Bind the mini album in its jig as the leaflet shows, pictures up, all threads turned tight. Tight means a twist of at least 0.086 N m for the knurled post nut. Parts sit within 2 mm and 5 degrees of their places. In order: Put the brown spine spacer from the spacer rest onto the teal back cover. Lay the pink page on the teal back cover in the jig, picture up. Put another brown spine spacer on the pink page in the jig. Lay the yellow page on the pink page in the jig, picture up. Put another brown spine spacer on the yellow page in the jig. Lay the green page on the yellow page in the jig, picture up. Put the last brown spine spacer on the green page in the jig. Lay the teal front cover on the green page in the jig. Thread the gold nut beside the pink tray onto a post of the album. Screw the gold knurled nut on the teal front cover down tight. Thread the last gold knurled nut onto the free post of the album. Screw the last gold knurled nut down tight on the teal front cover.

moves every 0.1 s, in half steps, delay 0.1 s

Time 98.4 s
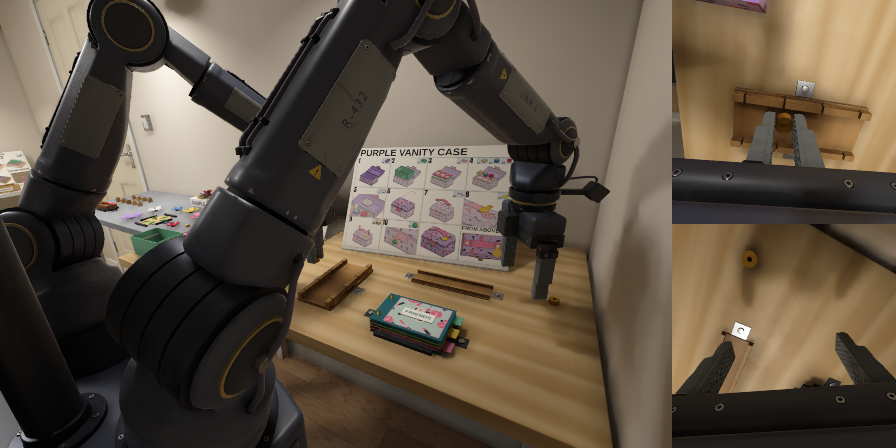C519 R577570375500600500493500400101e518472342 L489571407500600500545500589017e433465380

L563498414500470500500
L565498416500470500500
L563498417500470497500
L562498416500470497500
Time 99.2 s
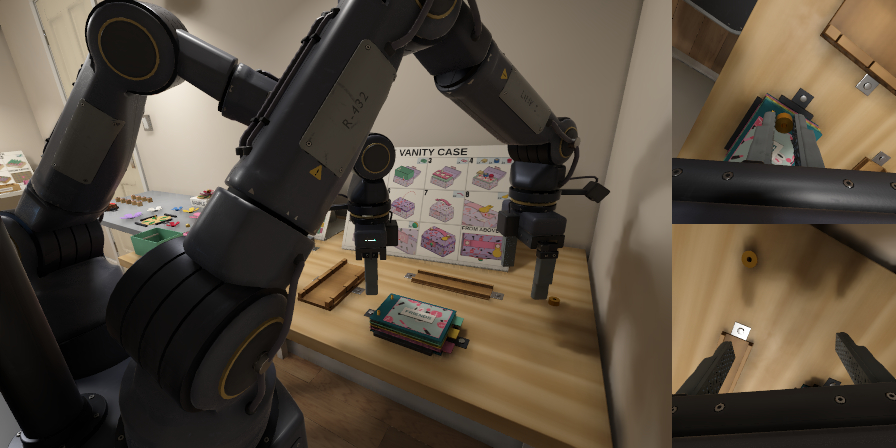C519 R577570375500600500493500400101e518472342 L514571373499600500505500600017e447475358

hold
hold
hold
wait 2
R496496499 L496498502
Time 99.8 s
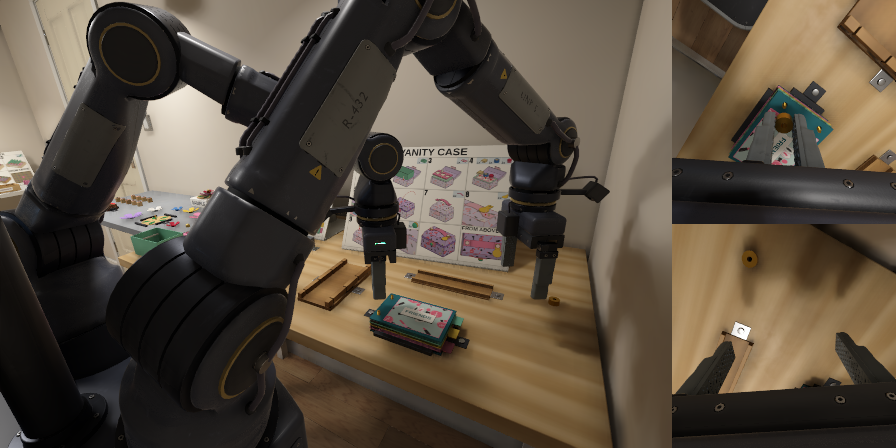C519 R577570375500600500493500400101e518472342 L515571372500600500504500600017e447475358

L495500503
R497496500
L497498500
hold
L497500497
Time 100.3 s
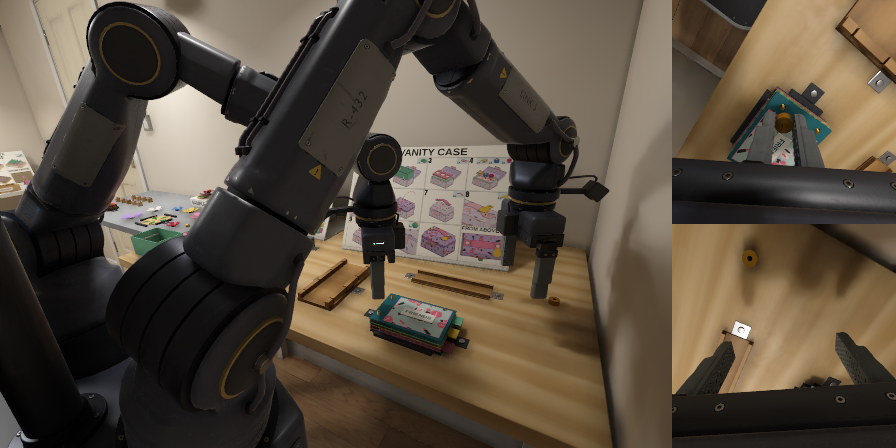C519 R577570375500600500493500400101e518471342 L515571373500600500504500600017e447475358

L497514497e509510481
L497528497e515518473
L498528499
L497522500501500498500
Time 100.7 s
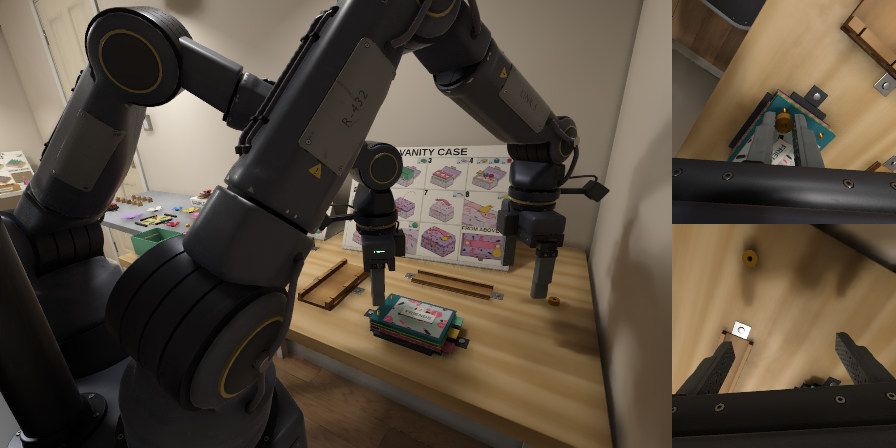C519 R577570375500600500493500400101e518471342 L514575372500600500504500600017e448477355

L497516500
L497512500
L499508502
L499504502
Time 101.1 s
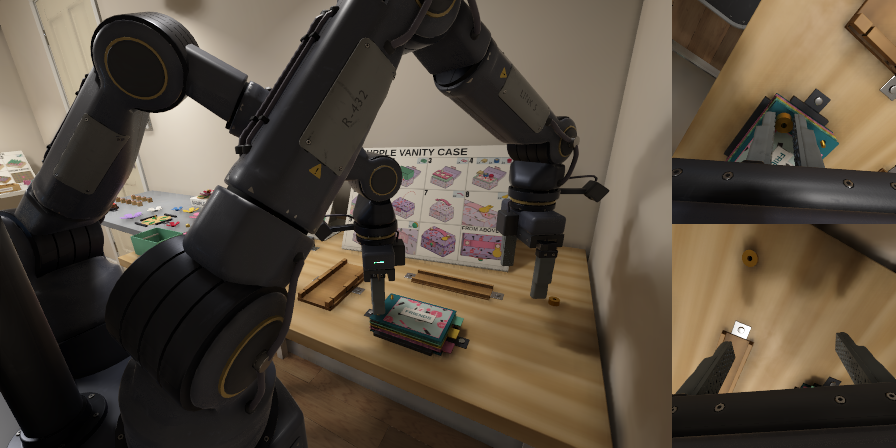C519 R577570375500600500493500400101e518471342 L515579373500600500504500600017e450479355

L496502499
R497498500 L494502498
L497502497
L501500498
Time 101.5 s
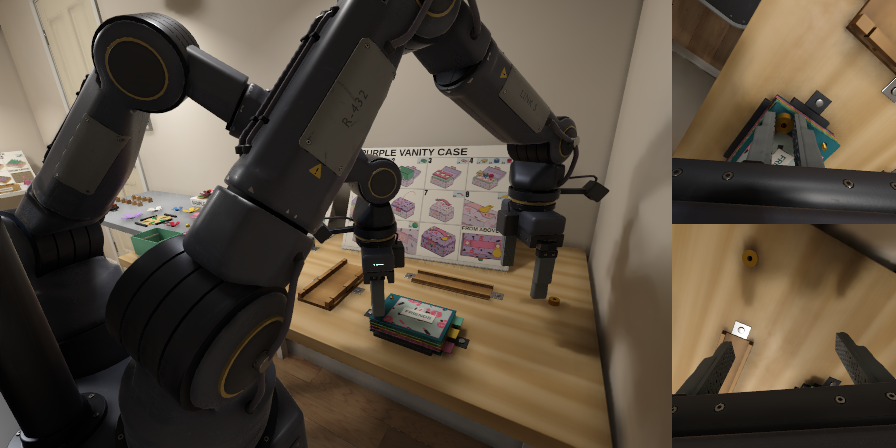C519 R577570375500600500493500400101e518471342 L514579372500600500504500600017e450479354

L500502500
L497504500
L497504500
hold
L497502500
hold
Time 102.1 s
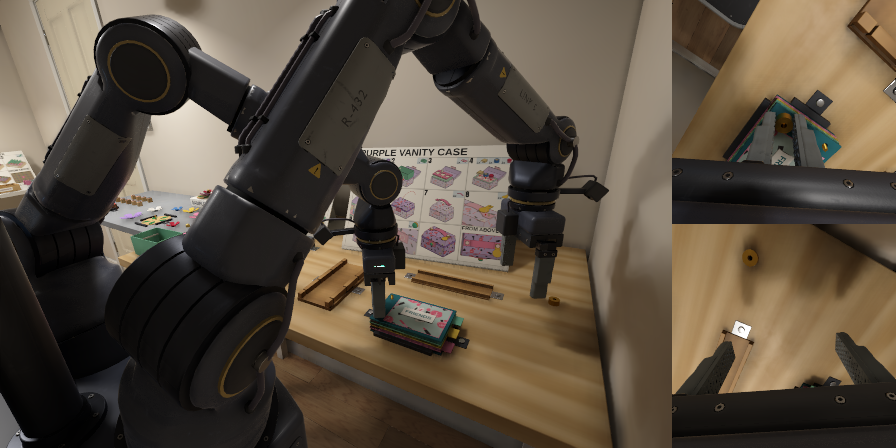C519 R577570375500600500493500400101e518471342 L515580372500600500504500600017e450479354

L497502500500508500500
L497502500500546500500
L497502500500586500500
L497502500500606500500
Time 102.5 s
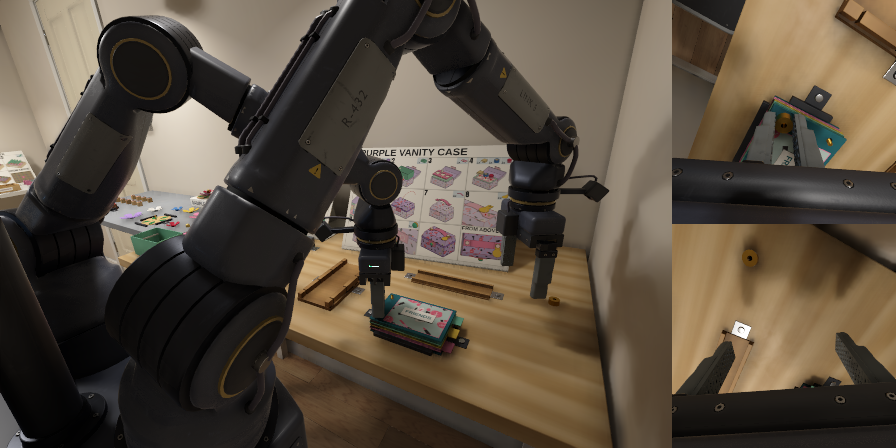C519 R577570375500600500493500400101e518471342 L515580372500600500527500596017e450479356

L497502500500612500500
L497502500500614500500
L497502500500614500500
L497502500500612500500
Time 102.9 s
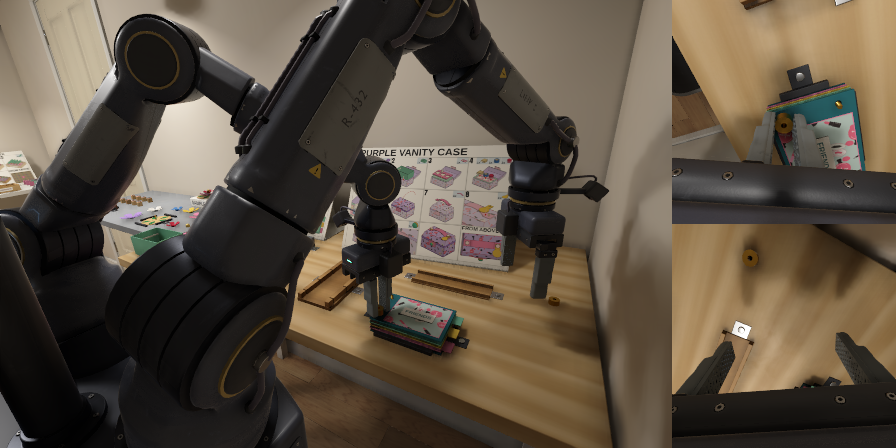C519 R577570375500600500493500400101e518471342 L515580372500600500593500536017e450477367

L497502500500610500500
L497502500500614500500
L497502500500614500500
L497502500500610500500
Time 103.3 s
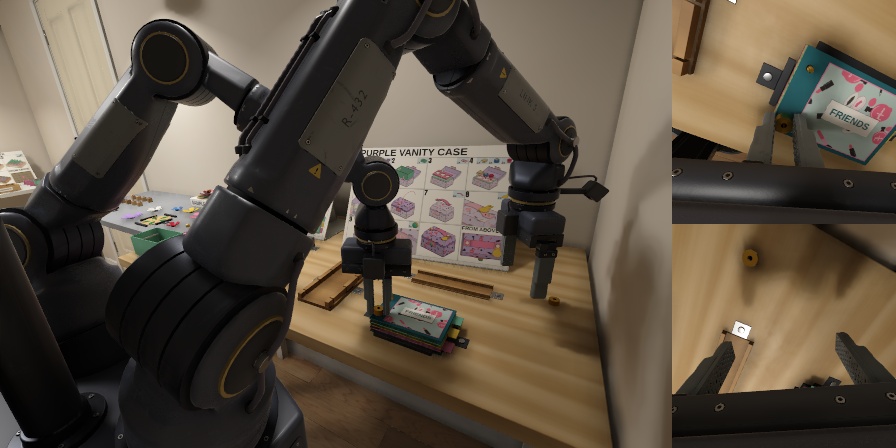C519 R577570375500600500493500400101e518471342 L515580372500600500594500465017e449477373

L497502500500610500500
L497502500500612500500
L497502500500612500500
L497502500500612500500
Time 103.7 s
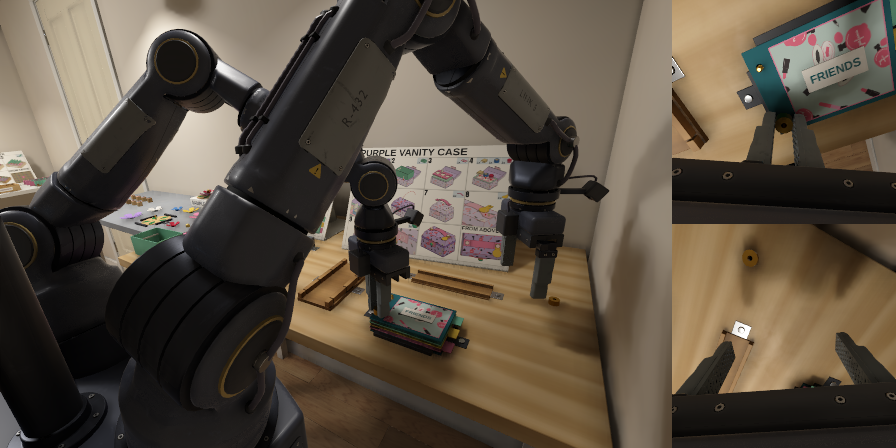C519 R577570375500600500493500400101e518471342 L515580372500600500530500405017e449479383

L497502500500614500500
L497502500500612500500
L496502499500612500500
L496502499500614500500
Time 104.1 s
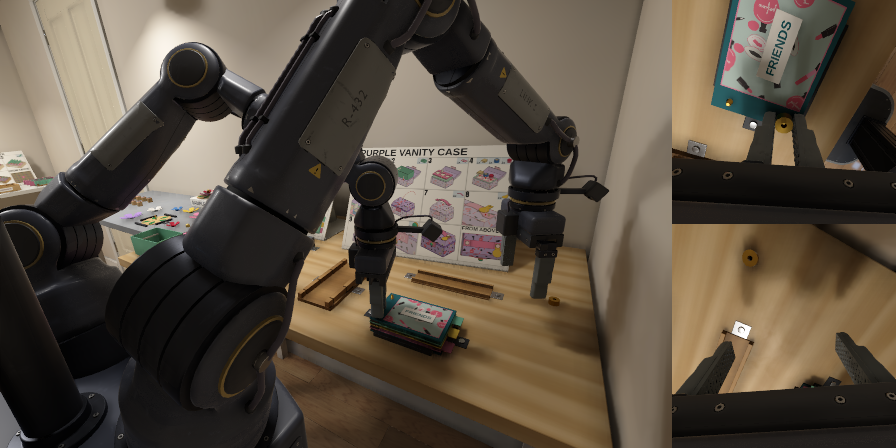C519 R577570375500600500493500400101e518471342 L515580372500600500449500414017e449482391

L496502499500612500500
L497502500500612500500
L497502500500612500500
L497502500500614500500
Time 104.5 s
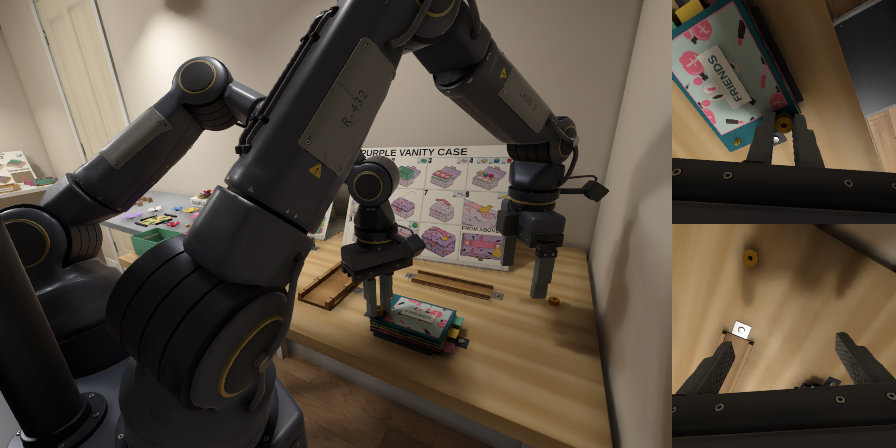C519 R577570375500600500493500400101e518471342 L515580372500600500402500478017e449486398

L497500500500614500500
L497500500500612500500
L497500500500612500500e502530531
L497500500500612500500
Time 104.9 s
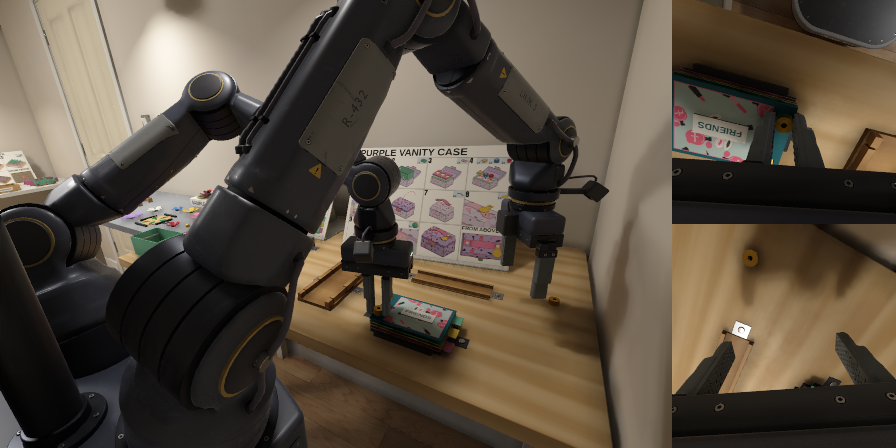C519 R577570375500600500493500400101e518471342 L515580372500600500419500558017e449491404

L497500500500610500500
L497500500500610500500
L496500499500614500500
L496500499500612500500
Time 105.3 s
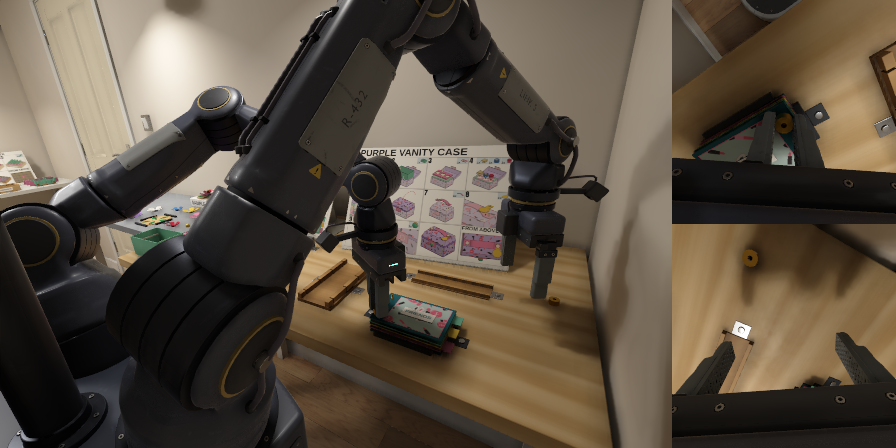C519 R577570375500600500493500400101e518471342 L515580372500600500487500599017e450496408

L498500499500604500500
L498500499500564500500
L498500499500524500500
hold
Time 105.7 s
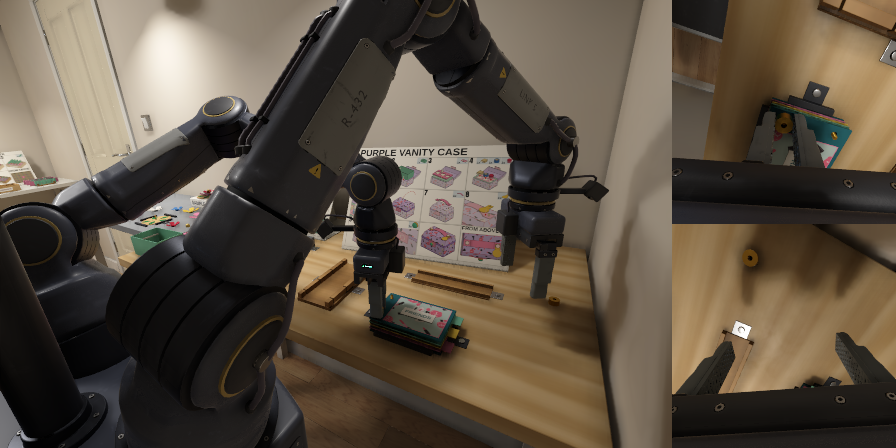C519 R577570375500600500493500400101e518471342 L514580372500600500536500593017e450499410

hold
L497500500500500500510
L497500500500500500507
hold
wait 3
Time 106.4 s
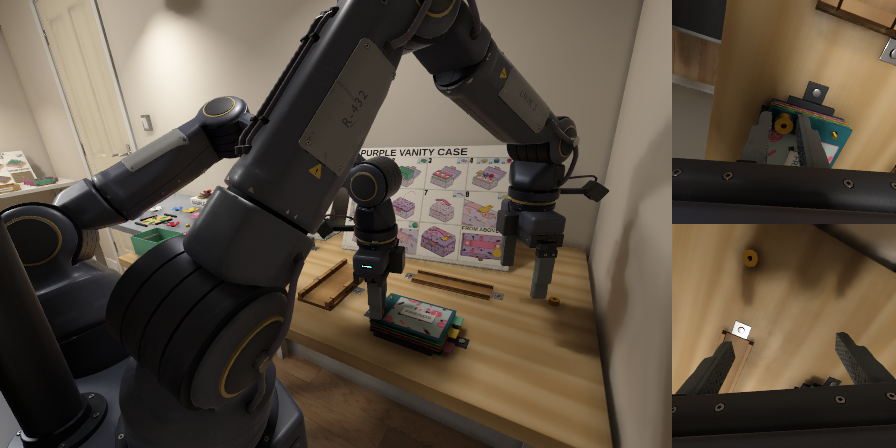C519 R577570375500600500493500400101e518471342 L514580372500600500536500593024e450499410

L498498499500492500500
L498498499500454500500e500498497
L498498499501412498500
L498498499501392498500
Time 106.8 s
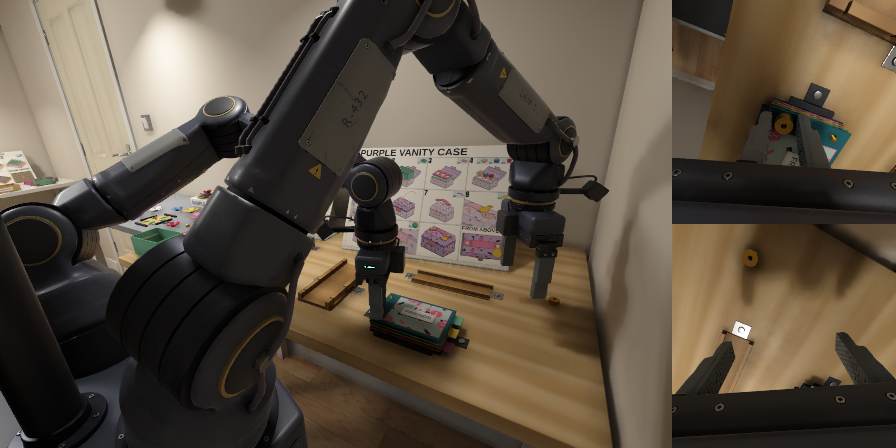C519 R577570375500600500493500400101e518471342 L515580372500600500513500599024e450497409

L497498497500390500500
L497498500500388500500
L497500500500388500500
L497500500501388498500
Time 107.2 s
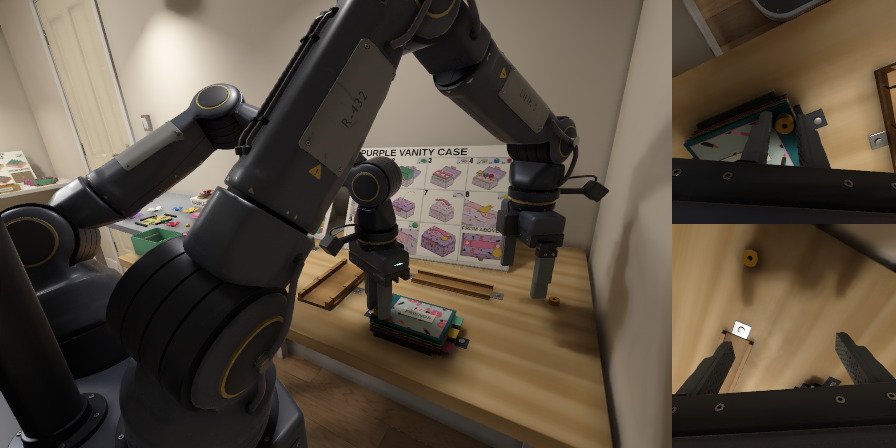C519 R577570375500600500493500400101e518471342 L514580372499600500436499577024e450492404

L497498500501388498500e500484482
L498498499500388500500
L497498500500388500500
L498498499500388500500
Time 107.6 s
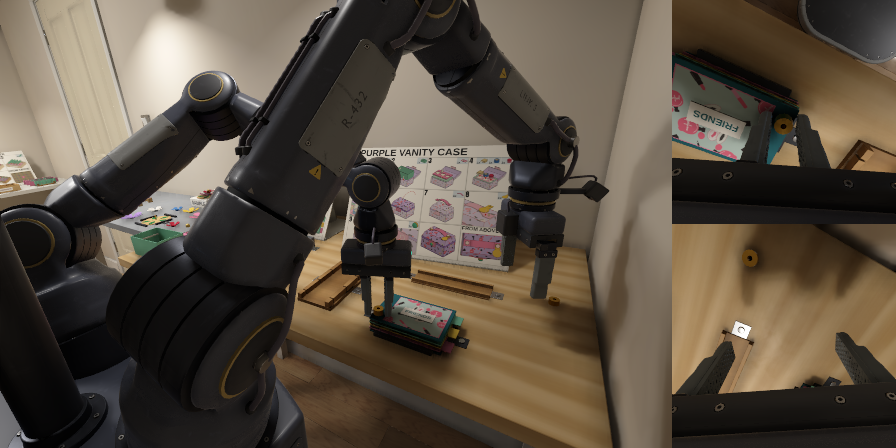C519 R577570375500600500493500400101e518471342 L515580372500600500400500503024e449488399

L496500499500390500500
L497498500501390498500
L497498500501388498500
L498498499500390500500
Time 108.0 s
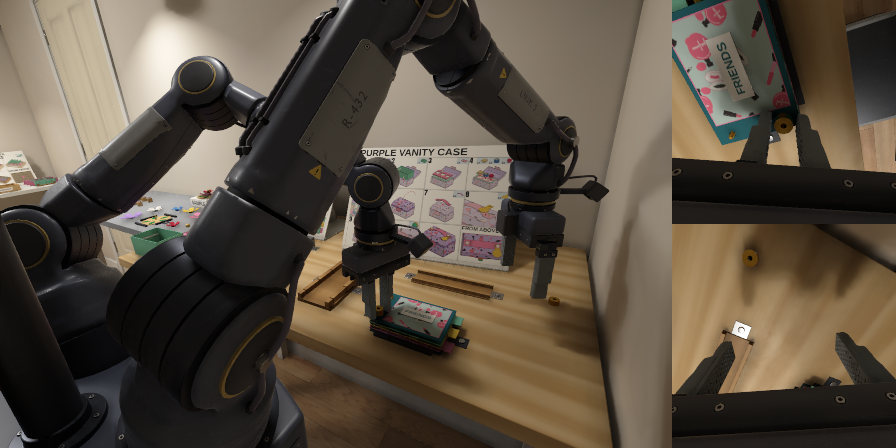C519 R577570375500600500493500400101e518471342 L515580372500600500431500428024e449483392

L497498500500390500500
L497498500500386500500
L497500500500390500500
L498500499500390500500
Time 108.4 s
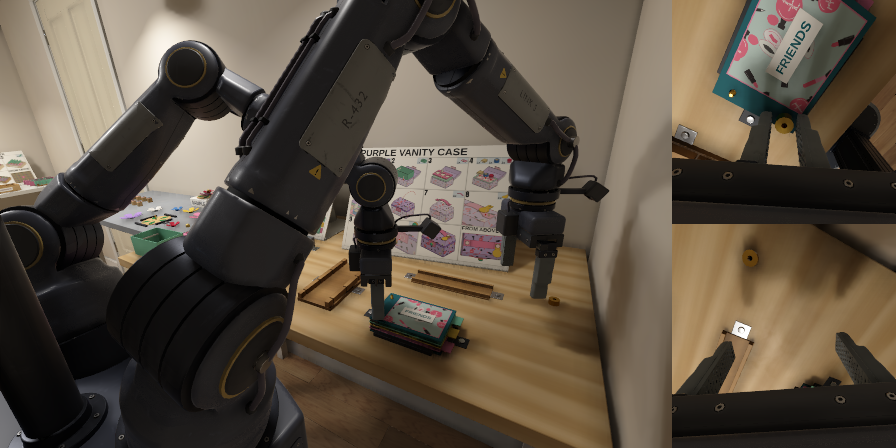C519 R577570375500600500493500400101e518471342 L514580372500600500507500400024e449480385

L498498499500390500500
L497498500501388498500
L497498500501386498500
L497500497500386500500
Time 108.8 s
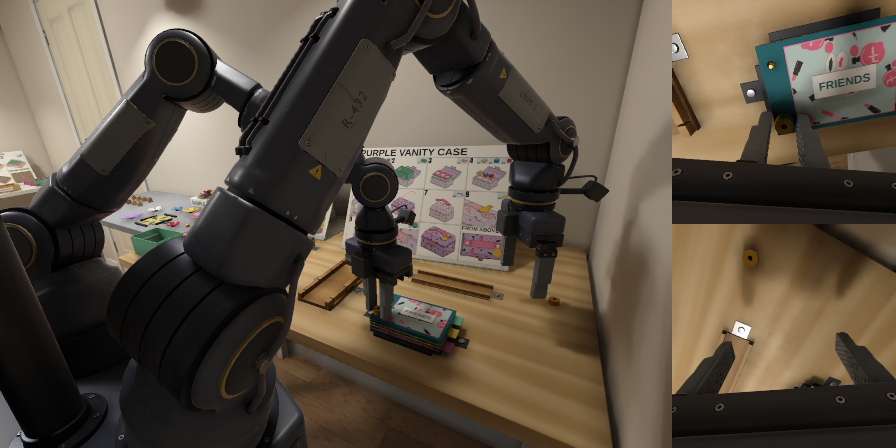C519 R577570375500600500493500400101e518471342 L515581373500600500579500438024e449478376

L498500499500388500500
L497500500500390500500
L497498500500390500500
L497498500500390500500
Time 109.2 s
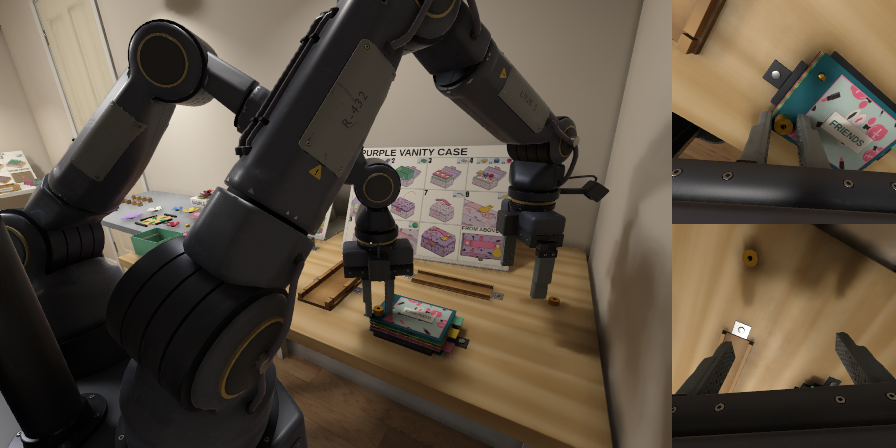C519 R577570375500600500493500400101e518471342 L515581372500600500599500517024e450478367

L497498500501388498500
L496500499501388498500
L497500497500386500500e504508464
L498498499500390500500
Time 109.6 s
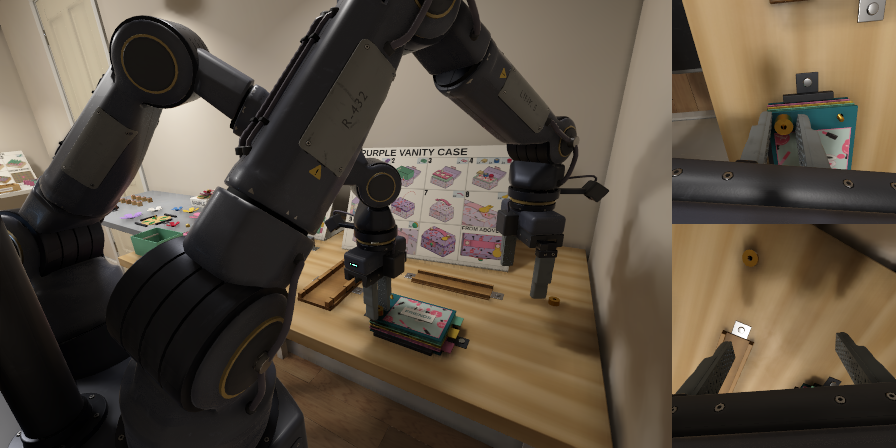C519 R577570375500600500493500400101e518471342 L514581372500600500553500585024e450478359

L499498502500396500500
L497498500500434500500e503512469
hold
hold
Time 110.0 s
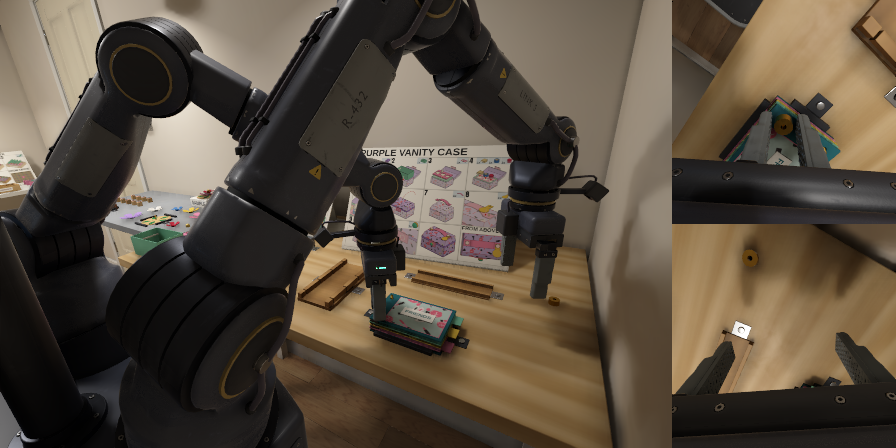C519 R577570375500600500493500400101e517472342 L514581372500600500496500600024e451480353

L497500500501500498489
hold
hold
hold
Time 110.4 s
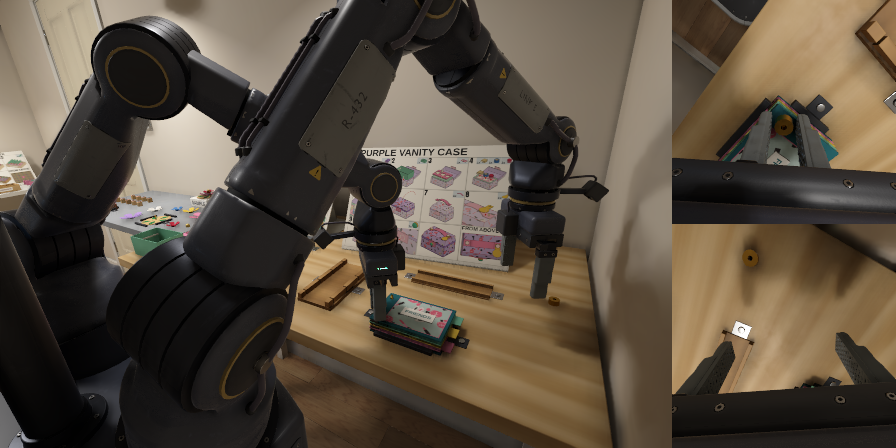C519 R577570375500600500493500400101e517472342 L514581372500600500495500600024e451480352

hold
hold
hold
L498498499500500500495
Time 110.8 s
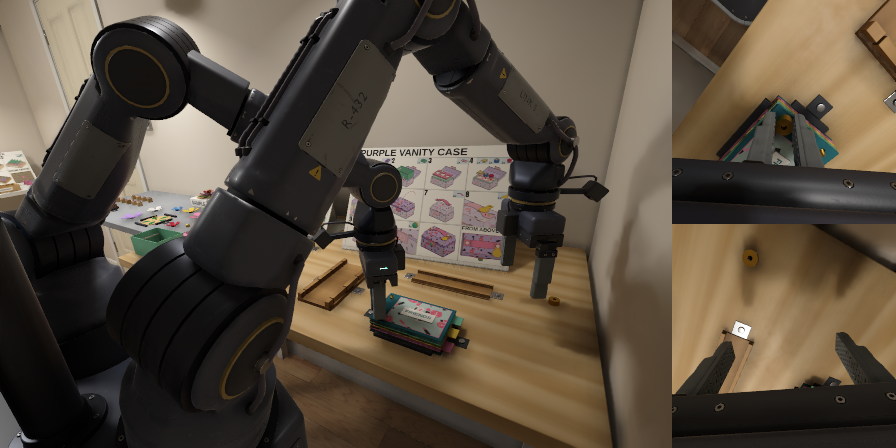C519 R577570375500600500493500400101e517472342 L514581372500600500495500600017e451480352

hold
hold
L497498500
L497498500500508500500
L497498500500546500500
